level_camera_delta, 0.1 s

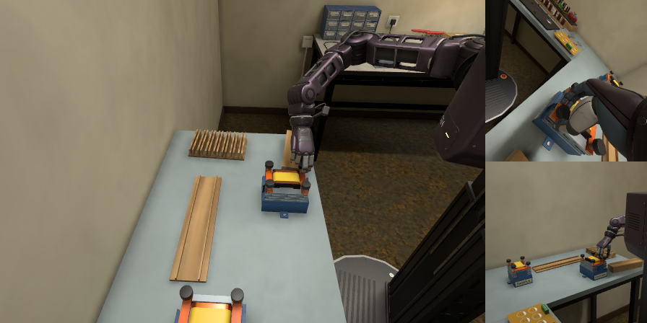R 185 546 613, 0 100 1, 4 1 -100, 31, tips 13 18 105, 20 61 106, 5 61 106, -8 33 55, -18 33 50. Base. Camera 662, 0 66 75, 100 -1 0

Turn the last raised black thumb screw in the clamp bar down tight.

R498501499499455500490t500506500i500494500m500494500r500501501l500500500 B500500500
